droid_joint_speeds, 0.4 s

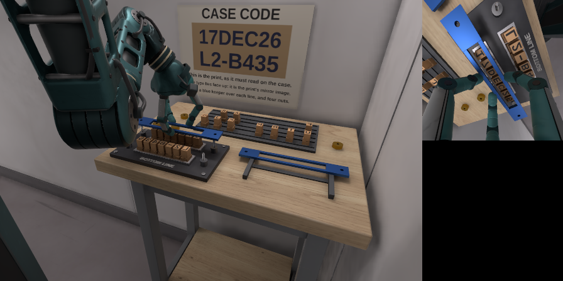R joints -70 5 110 -44 -104 -106, 265 287 69, 6 5 -100, -95 30 -4, 42, tips 0 -28 151, 28 16 152, -23 13 151. Torso joints 770. Base. Camera 114 -286 354, 34 80 -50, 92 -40 -1

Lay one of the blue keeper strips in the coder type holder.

[-0.02, 0.01, -0.01, -0.01, -0.01, 0.02, 0.82, 0.000, 0.000, 0.000, 0.000, 0.000, 0.000, 0.000, 0.000, 0.000, 0.000, 0.000, 0.000, 0.000]
